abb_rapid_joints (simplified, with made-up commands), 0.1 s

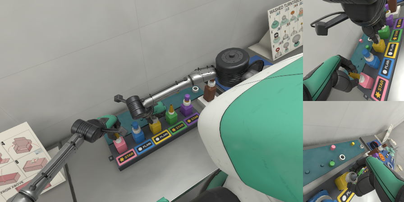R joints 91 6 -103 83 65 -106 141, 481 -3 128, 0 0 -100, 44 -90 0, 27, tips 14 25 124, 24 68 125, 6 67 125, -10 42 56, -22 42 51. L joints 96 66 -105 116 72 -42 20, 481 177 154, 0 0 -100, -80 59 0, 11, tips 15 -34 124, 24 -60 125, 6 -61 126, -10 -43 56, -22 -41 51. Torso joints 284. Base. Camera 45 194 776, 61 -27 -74, -50 -86 -10
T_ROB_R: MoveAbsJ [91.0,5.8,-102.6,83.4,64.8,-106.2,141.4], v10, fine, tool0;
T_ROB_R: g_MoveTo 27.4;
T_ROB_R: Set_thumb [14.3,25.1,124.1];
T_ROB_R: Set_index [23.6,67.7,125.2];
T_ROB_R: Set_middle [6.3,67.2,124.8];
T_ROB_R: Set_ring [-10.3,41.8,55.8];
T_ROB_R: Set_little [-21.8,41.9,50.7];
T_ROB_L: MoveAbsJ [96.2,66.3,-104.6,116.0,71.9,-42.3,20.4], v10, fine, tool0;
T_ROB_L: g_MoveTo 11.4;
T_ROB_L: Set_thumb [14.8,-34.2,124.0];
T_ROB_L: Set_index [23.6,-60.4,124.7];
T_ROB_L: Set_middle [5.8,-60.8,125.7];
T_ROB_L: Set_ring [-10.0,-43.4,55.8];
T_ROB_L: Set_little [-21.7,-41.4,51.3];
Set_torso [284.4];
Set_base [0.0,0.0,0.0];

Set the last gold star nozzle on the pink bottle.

T_ROB_R: MoveAbsJ [90.9,5.7,-102.6,83.1,64.9,-106.1,141.1], v20, fine, tool0;
T_ROB_R: g_MoveTo 12.4;
T_ROB_R: Set_thumb [15.8,33.6,122.1];
T_ROB_R: Set_index [23.1,63.7,123.7];
T_ROB_R: Set_middle [6.3,63.2,123.3];
T_ROB_R: Set_ring [-10.5,42.1,55.7];
T_ROB_R: Set_little [-21.4,41.9,50.6];
T_ROB_L: MoveAbsJ [95.9,66.5,-104.7,116.2,71.0,-41.7,20.7], v20, fine, tool0;
T_ROB_L: g_MoveTo 0.0;
T_ROB_L: Set_thumb [16.9,-49.4,118.9];
T_ROB_L: Set_index [22.1,-53.4,122.2];
T_ROB_L: Set_middle [5.6,-51.4,121.7];
T_ROB_L: Set_ring [-10.3,-42.8,55.9];
T_ROB_L: Set_little [-21.1,-41.0,51.7];
